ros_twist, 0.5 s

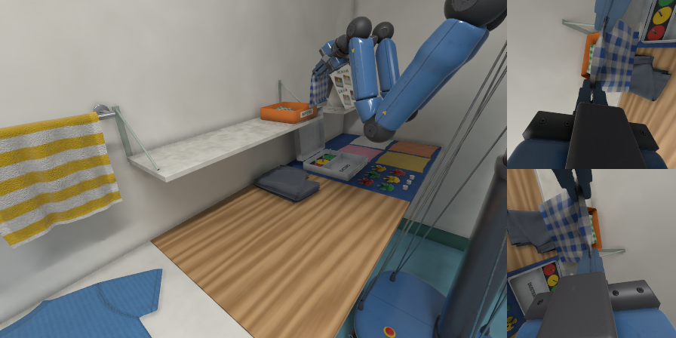R 537 -54 1357, 79 29 -55, 57 0 82, 4. L 538 57 1357, 78 -29 -55, -58 0 -82, 9. Base. Camera 31 1002 1408, 63 -66 -41, -74 -67 -6

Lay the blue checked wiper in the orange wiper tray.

right_twist: {linear: {x: 0.042, y: -0.002, z: 0.002}, angular: {x: 0.00, y: 0.00, z: 0.00}}
right_gripper: {position: 0.004}
left_twist: {linear: {x: 0.042, y: -0.001, z: 0.001}, angular: {x: 0.00, y: 0.00, z: 0.00}}
left_gripper: {position: 0.007}
cmd_vel: {linear: {x: 0.000, y: 0.000}, angular: {z: 0.000}}
